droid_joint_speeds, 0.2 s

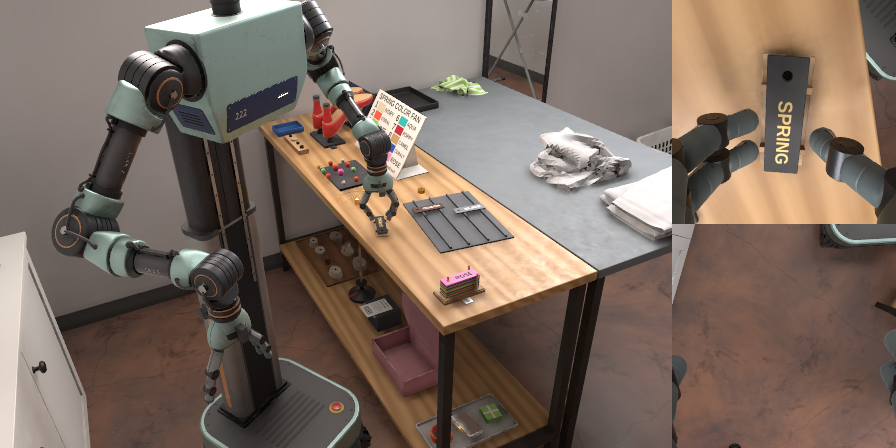R joints -15 39 112 38 -92 -77, 346 -384 146, 0 0 -100, 0 100 0, 126, tips 0 -75 146, 12 74 147, -12 74 147. L joints -52 44 114 29 -57 61, 156 397 49, 2 2 -100, -76 -65 -3, 33, tips 0 26 145, 12 -25 146, -12 -25 146. Torso joints 892. Base. Camera 1056 -906 976, -55 66 -51, 79 60 -7

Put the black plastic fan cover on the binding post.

[-0.01, 0.01, 0.00, 0.01, 0.01, 0.00, 0.00, 0.000, 0.000, 0.000, 0.000, 0.000, 0.000, 0.000, 0.000, 0.000, -0.01, -0.01, -0.02, 0.00, 0.02, -0.01, 0.74, 0.000, 0.000, 0.000, 0.000, 0.000, 0.000, 0.000, 0.000, 0.000, 0.000, 0.000, 0.000, 0.00]
